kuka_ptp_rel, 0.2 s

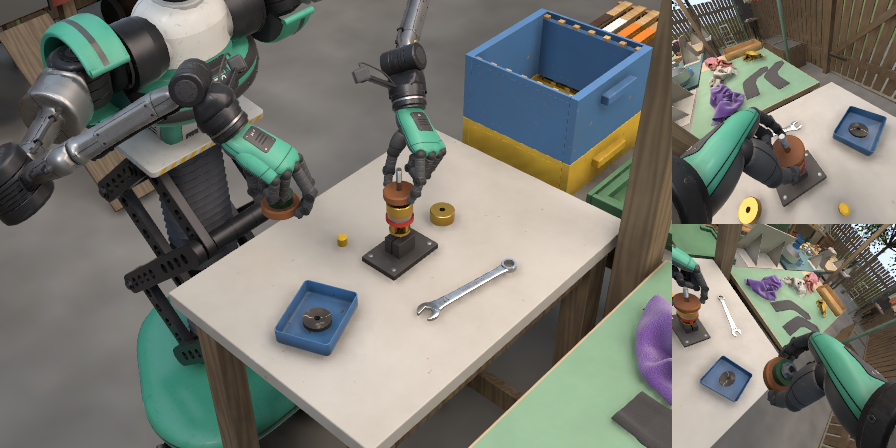R joints 91 57 -57 108 -99 84 -157, 517 -188 1117, -1 0 -100, 90 43 0, 50, tips 15 13 125, 24 78 125, 6 78 126, -10 43 56, -22 42 51. L joints 115 60 -113 121 68 -37 72, 501 86 973, -2 -42 -91, -98 17 -6, 34, tips 15 -13 124, 15 -78 125, 7 -45 63, -10 -42 56, -22 -42 51. Torso joints 241. Base. Camera 1348 -825 1941, -57 51 -64, 70 71 -6

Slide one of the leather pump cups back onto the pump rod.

R: GRIP(35.1)
L: PTP_REL {A1 -2.13, A2 -0.17, A3 -0.34, A4 -0.15, A5 -3.28, A6 1.07, A7 1.69}
L: GRIP(18.3)
